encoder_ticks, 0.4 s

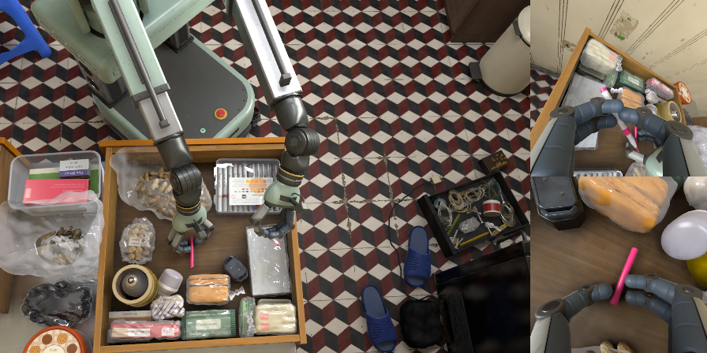R joints 23 69 78 -14 -45 92, 559 -428 14, 32 -32 -89, -32 -92 22, 15, tips 0 -16 130, 12 16 131, -12 16 131. L joints -27 84 246 43 -49 71, 706 -314 183, 28 -73 -62, -55 -66 52, 0, tips 0 8 129, 12 -2 128, -12 -8 131. Torso joints 499. Camera 813 -567 1268, -18 31 -93, 75 66 8
2306,2837,78,1888,1536,3090,15,0,-16,130,12,16,131,-12,16,131,1735,3000,246,2536,1486,2859,0,0,8,129,12,-2,128,-12,-8,131,499

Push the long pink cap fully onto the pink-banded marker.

2306,2831,79,1885,1542,3092,2,0,-11,129,12,7,131,-12,7,130,1735,3000,246,2536,1486,2860,0,0,6,129,12,-3,129,-12,-2,127,499
